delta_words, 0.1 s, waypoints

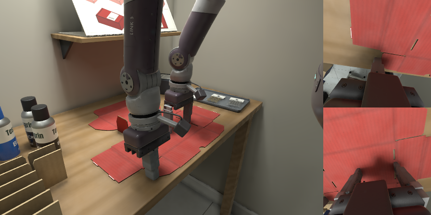R 61 332 599, 0 100 0, 67 0 74, 94. L -17 333 362, 10 99 -9, 68 0 74, 0. Base. Camera 347, 1 41 91, 100 -2 0

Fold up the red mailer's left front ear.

R right 1 down 6 near 1 tipaway 0 open 1 L right 6 up 8 away 7 ccw 1 B500499499
